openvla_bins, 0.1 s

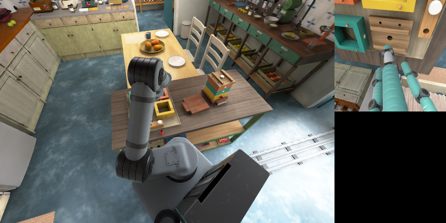R -141 -53 849, -39 35 85, 76 64 8, 48. Base. Head -41 55. Camera 865, 0 -57 -82

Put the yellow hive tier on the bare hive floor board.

133 128 133 135 129 113 96 128 128 128 128 128
